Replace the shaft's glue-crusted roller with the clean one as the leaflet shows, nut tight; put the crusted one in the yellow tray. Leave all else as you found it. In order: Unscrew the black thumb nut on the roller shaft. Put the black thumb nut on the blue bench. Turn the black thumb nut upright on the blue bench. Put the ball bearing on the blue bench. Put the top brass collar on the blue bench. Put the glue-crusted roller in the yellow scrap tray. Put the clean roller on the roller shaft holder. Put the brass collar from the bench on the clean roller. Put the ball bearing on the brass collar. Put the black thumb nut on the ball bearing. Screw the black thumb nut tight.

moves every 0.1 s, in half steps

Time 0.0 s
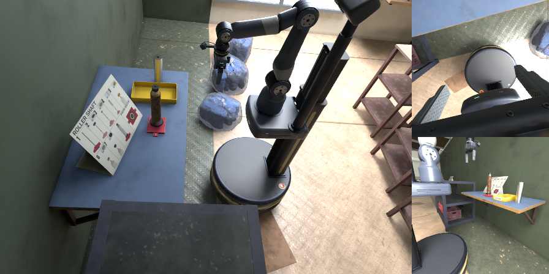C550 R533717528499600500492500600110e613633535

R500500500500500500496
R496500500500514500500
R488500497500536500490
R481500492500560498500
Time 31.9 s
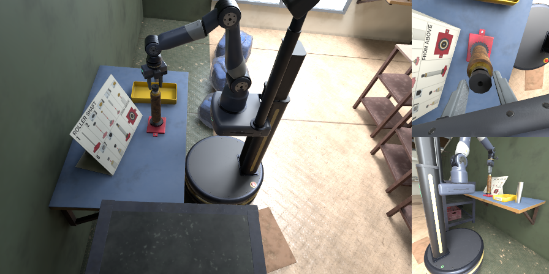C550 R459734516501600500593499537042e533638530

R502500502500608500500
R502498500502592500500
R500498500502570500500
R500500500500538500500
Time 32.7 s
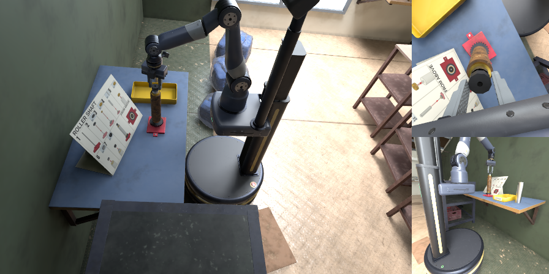C550 R459734516500600500596500473035e533638530

R500498502500498500461
hold
R502500502500492500500
R502498502498456500500
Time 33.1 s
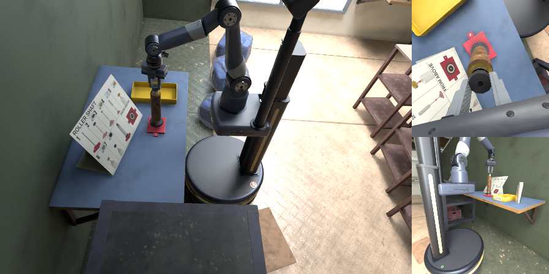C550 R459734516500600500598500480032e533638530

R502498502498416500500
R502498502500396500500
R502498502500392500500
R502496502498390500500
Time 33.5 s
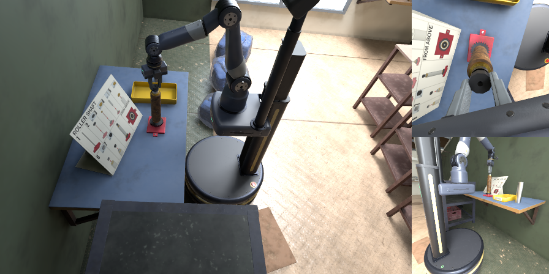C550 R459734516500600501584500554032e533638530

R502496502498390498500
R502496502500388500500
R502496502500388500500
R500496502500392498500
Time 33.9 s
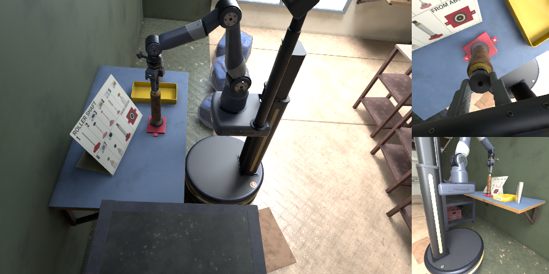C550 R459734516500600501516499599032e533638530

R500494500500388500500
R500494500498390500500
R500494500498390500500
R500494500498388500500
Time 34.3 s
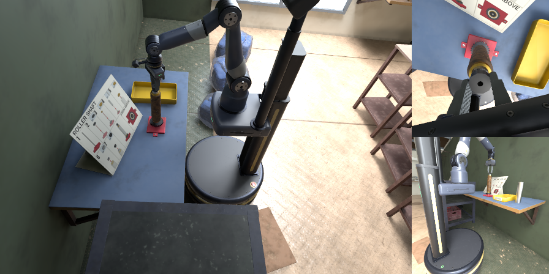C550 R459734517499600501437499577032e533638530

R500494500498390500500
R500492500498392500500
R500492500498392500500
R502492500498390500500
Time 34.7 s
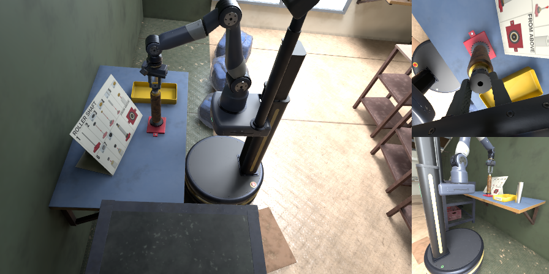C550 R459734517499600500400499506032e534638530

R502492500498388500500
R502492500498390500500
R502490500498390498500
R502492500498390498500
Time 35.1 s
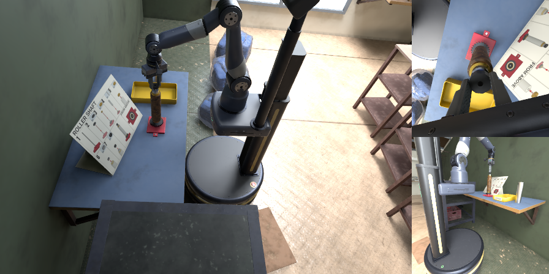C550 R458732516500600500429500429032e534638530

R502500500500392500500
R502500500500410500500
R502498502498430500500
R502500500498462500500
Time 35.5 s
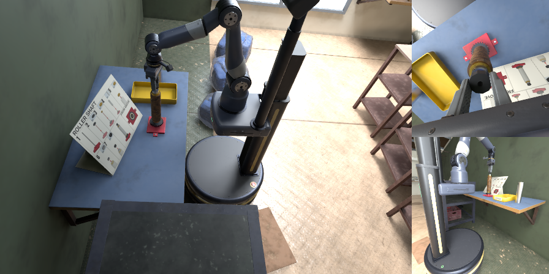C550 R458732516500600499483499402032e534638530

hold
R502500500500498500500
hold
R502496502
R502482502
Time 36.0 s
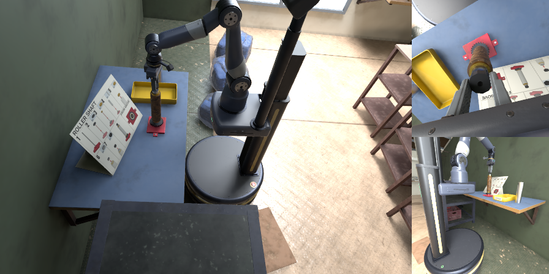C550 R459732516500600499485499401032e534638530

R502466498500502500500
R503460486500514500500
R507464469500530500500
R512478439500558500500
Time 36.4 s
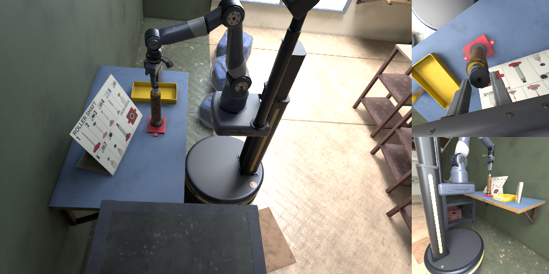C550 R459726514500600499478499403033e537637530

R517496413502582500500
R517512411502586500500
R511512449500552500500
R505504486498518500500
